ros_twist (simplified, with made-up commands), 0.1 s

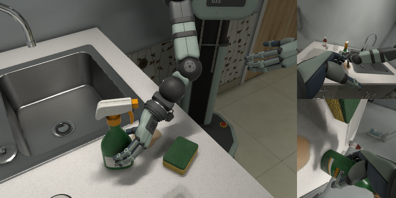R 701 -343 233, 12 -85 -51, 99 14 0, 78, tips 13 -5 104, 18 86 105, 4 86 105, -10 86 103. L 553 -4 436, -62 -65 -44, -74 67 4, 80, tips 13 7 104, 18 -86 105, 4 -86 105, -10 -87 102. Camera 1139 -255 788, -75 -3 -66, -4 100 0

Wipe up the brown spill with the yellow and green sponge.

right_twist: {linear: {x: -0.009, y: 0.082, z: 0.040}, angular: {x: 0.27, y: 0.17, z: 0.37}}
right_gripper: {position: 0.081}
right_thumb: {thumb_x: 0.000, thumb_y: 0.000, thumb_z: 0.000}
right_index: {index_x: 0.000, index_y: 0.000, index_z: 0.000}
right_middle: {middle_x: 0.000, middle_y: 0.000, middle_z: 0.000}
right_ring: {ring_x: 0.000, ring_y: 0.018, ring_z: 0.001}
left_twist: {linear: {x: 0.000, y: 0.000, z: 0.000}, angular: {x: 0.00, y: 0.00, z: 0.00}}
left_gripper: {position: 0.080}
left_thumb: {thumb_x: 0.000, thumb_y: 0.000, thumb_z: 0.000}
left_index: {index_x: 0.000, index_y: 0.000, index_z: 0.000}
left_middle: {middle_x: 0.000, middle_y: 0.000, middle_z: 0.000}
left_ring: {ring_x: 0.000, ring_y: 0.000, ring_z: 0.000}
